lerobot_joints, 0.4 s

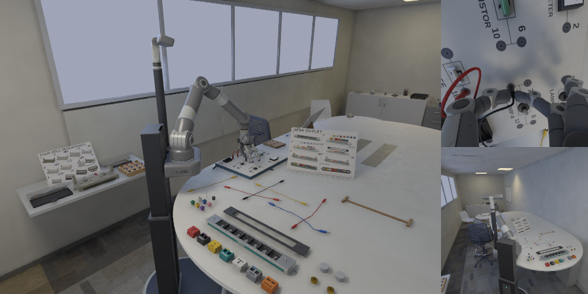R joints -72 42 -41 106 11 52 69, 485 308 54, 7 -14 -99, 45 -88 15, 4, tips 0 -19 158, 30 102 173, 0 9 160, -30 107 171. Torso joints 974. Base. Camera 197 -1453 798, 5 94 -35, 100 -7 -2
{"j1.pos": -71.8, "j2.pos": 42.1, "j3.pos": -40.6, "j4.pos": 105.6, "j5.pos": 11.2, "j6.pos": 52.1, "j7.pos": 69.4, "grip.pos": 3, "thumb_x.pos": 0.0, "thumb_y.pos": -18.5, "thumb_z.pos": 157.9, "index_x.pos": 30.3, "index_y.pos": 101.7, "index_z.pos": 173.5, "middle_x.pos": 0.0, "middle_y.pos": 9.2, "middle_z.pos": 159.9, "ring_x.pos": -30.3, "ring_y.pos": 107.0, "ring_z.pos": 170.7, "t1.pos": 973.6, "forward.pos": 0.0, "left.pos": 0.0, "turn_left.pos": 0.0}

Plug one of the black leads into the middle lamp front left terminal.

{"j1.pos": -71.4, "j2.pos": 43.3, "j3.pos": -40.0, "j4.pos": 105.4, "j5.pos": 11.9, "j6.pos": 51.4, "j7.pos": 69.4, "grip.pos": 0, "thumb_x.pos": 0.0, "thumb_y.pos": -7.1, "thumb_z.pos": 152.5, "index_x.pos": 30.3, "index_y.pos": 96.3, "index_z.pos": 175.6, "middle_x.pos": 0.0, "middle_y.pos": -6.1, "middle_z.pos": 150.9, "ring_x.pos": -30.3, "ring_y.pos": 100.9, "ring_z.pos": 174.1, "t1.pos": 972.9, "forward.pos": 0.0, "left.pos": 0.0, "turn_left.pos": 0.0}
